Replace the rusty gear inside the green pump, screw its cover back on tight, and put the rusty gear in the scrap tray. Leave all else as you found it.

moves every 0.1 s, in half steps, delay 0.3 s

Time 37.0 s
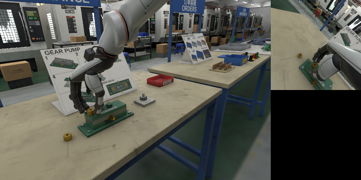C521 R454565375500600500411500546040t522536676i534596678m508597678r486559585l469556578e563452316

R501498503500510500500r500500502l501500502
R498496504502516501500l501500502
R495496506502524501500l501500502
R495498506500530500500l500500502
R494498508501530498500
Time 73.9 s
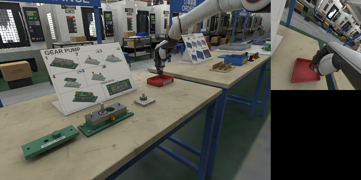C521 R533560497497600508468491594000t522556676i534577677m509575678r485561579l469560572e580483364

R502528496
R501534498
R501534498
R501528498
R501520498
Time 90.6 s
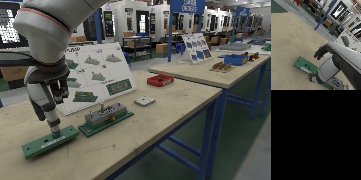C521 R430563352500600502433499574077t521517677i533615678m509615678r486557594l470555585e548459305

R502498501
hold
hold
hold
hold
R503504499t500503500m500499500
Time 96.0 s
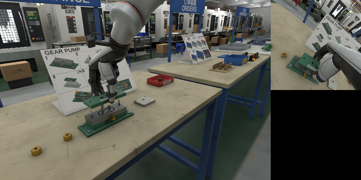C521 R466558386499600501432499573052t521530676i534603678m509604677r485560580l469559572e570448313

hold
R501496498
hold
R501498498
R502500496
R500502496
R500502496
R502502496500502500500
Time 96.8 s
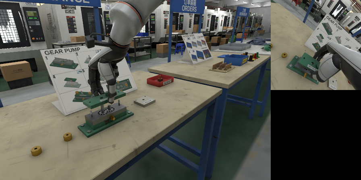C521 R466558386499600501432499574052t521530676i534603678m509604677r485560580l469559572e570449313

R504502497
R503502499
hold
hold
hold
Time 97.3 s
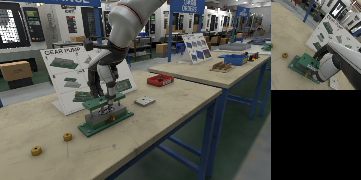C521 R465560385499600501433499574052t521530676i534603678m509604677r485560580l469559572e569449313

R503498499
R503502499
R503506499
R503510499
R503510499
R504508500t503524495r500501499
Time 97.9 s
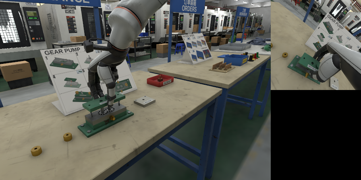C521 R465561385499600501433499574052t521530676i534603678m509604677r485560580l469559572e568449313

R503504499
R503502499
hold
hold
hold
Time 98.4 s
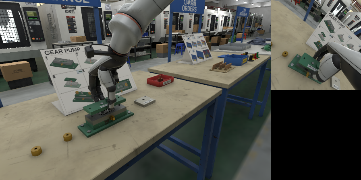C521 R465564385499600501433499574052t521530676i534603678m509604677r486561579l469559572e567450314

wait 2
R503498499
R503502499
R503508499
R501512498
R501514498
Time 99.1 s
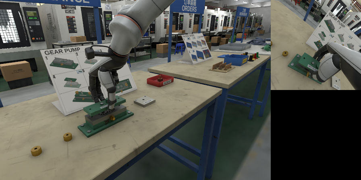C521 R465565385499600501433499574052t521530676i534603678m509604677r486561579l469559572e567450314

R503512499
R503514499
R503516499
hold
hold
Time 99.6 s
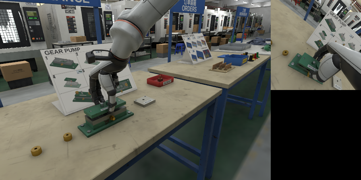C521 R465567385499600501433498574052t521530676i534603678m508604677r486561579l469559572e566451315

hold
R503512499
R503508499
R503504499
R503500499
R500500500
R498500499
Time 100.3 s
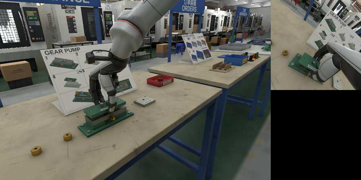C521 R465567385499600501433498574052t521530676i534603678m508603677r486561579l469559572e566451315

R499500497
R501500494
R503500495
R505500494
R508500497
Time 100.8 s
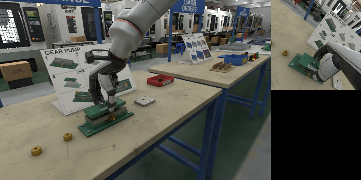C521 R465567385500600501433499574052t521530676i534603678m508604677r486561579l469559572e566451315

R507500499
R505500503
R503500504
R502500501
R501498498
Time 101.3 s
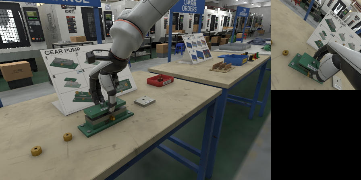C521 R465567385499600501433498574052t521530676i534603678m509604677r486561579l469559572e566450314

R502498496
R502502496
R501504498t503524495i498487497m500489497
R501504498
R503502499
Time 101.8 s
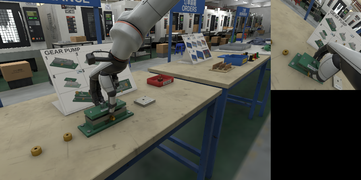C521 R465568385499600501433499574052t521530676i534603678m509604677r486561579l469559572e566451315

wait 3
Rt502512498i499494499m500494499
Rt499500500i500499500m500499500
Rt500499500i500501500m500501500
Rt500499500i500502500m500502500
R503498499t500499500i500502500m500502500
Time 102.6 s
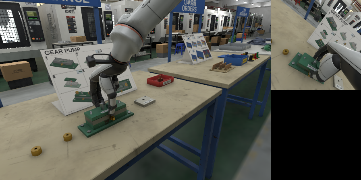C521 R465569385499600501433499574053t521530676i533604678m509604677r486561579l469559572e565451315

Rt500498500i500503500m500503500
Rt500494500i500504500m500504500r500500504l501498504
R503498499t500495500m500503500r500498505l500498505
Rt500497500r500497510l501498509
Rl501499506
Rr500500505l500500504
